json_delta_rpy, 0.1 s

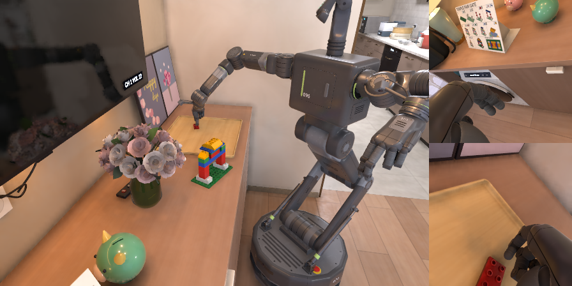R 282 -649 30, 0 0 -100, -39 -92 0, 34, tips 15 13 110, 15 80 111, 6 43 74, -10 40 66, -22 39 60. L 359 418 327, 0 0 -100, -100 0 0, 77, tips 15 0 124, 24 -93 126, 6 -93 125, -10 -40 66, -21 -39 60. Base. Camera 983 671 692, -47 -75 -47, -84 54 0

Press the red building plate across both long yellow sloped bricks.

{"right": {"position": {"x": -0.7, "y": 0.1, "z": -4.2}, "grip": 0.36}, "left": {"grip": 0.80}}
